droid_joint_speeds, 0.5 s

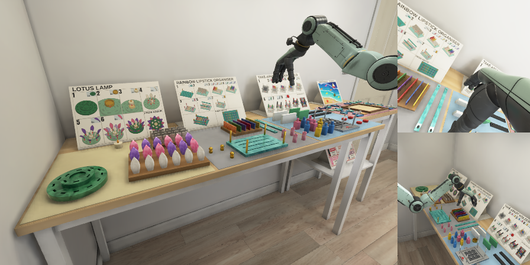R joints -11 37 90 -6 -90 8, 763 124 256, 0 0 -100, 100 0 0, 115, tips 19 -13 148, 27 125 149, 5 126 150, -16 126 145. Torso joints 782. Base. Camera -94 756 357, 91 -20 -36, -22 -98 -2

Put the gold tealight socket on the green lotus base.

[0.00, 0.00, 0.00, 0.00, 0.00, 0.00, 0.26, 0.000, 0.000, 0.000, -0.015, 0.000, -0.002, 0.004, -0.142, -0.090, 0.004, -0.145, -0.069, 0.000, 0.000, 0.000, 0.000]
